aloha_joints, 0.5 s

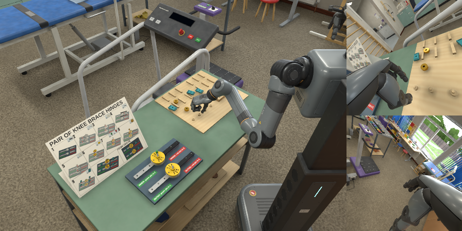R joints 86 79 -53 120 -102 99 -102, 472 -154 476, 0 -1 -100, 94 -34 0, 96, tips 17 -13 122, 29 106 123, 6 107 125, -18 107 121. L joints -28 13 12 117 -19 -81 73, 298 526 89, 0 4 -100, -11 -99 -3, 18, tips 17 -23 123, 26 -70 125, 6 -44 75, -13 -41 66. Torso joints 770. Base. Camera -823 680 1142, 72 -1 -70, -1 -100 0
[-0.489, 0.225, 0.209, 2.049, -0.325, -1.414, 1.283, 0.18, 0.017, -0.023, 0.123, 0.026, -0.070, 0.125, 0.006, -0.044, 0.075, -0.013, -0.041, 0.066, 1.503, 1.377, -0.921, 2.099, -1.788, 1.732, -1.786, 1.00, 0.017, -0.013, 0.122, 0.029, 0.106, 0.123, 0.006, 0.107, 0.125, -0.018, 0.107, 0.121, 0.770, 0.000, 0.000, 0.000]

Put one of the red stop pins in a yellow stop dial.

[-0.177, 0.225, -0.047, 1.853, -0.441, -1.620, 1.485, 0.18, 0.017, -0.023, 0.123, 0.026, -0.070, 0.125, 0.006, -0.044, 0.075, -0.013, -0.041, 0.066, 1.503, 1.377, -0.921, 2.098, -1.787, 1.732, -1.787, 1.00, 0.017, -0.013, 0.122, 0.029, 0.106, 0.124, 0.006, 0.107, 0.125, -0.018, 0.107, 0.121, 0.769, 0.000, 0.000, 0.000]
